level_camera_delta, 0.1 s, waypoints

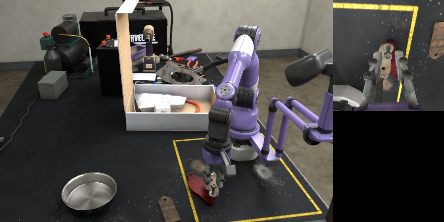R 126 574 653, 0 100 0, -97 0 -23, 22. Camera 658, 0 48 88, 100 0 0

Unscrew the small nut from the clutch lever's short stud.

R500500501500535500489
